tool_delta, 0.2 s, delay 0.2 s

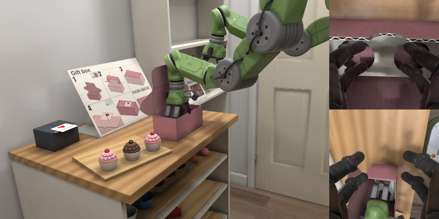R 181 228 1254, -18 98 11, 80 21 -56, 55, tips 18 -36 147, 18 35 147, -18 35 147, -18 -35 147. L 34 387 1112, 0 100 0, -57 0 -82, 54, tips 18 36 147, 18 -35 147, -18 -34 146, -18 34 146. Base. Camera 414, -2 28 96, 100 6 0

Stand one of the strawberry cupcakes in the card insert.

R500500500500500500501t500500500i500500500m500500500r500500500 L500500497500500500503t500501500i500498500m500498500r500502500 B500500500
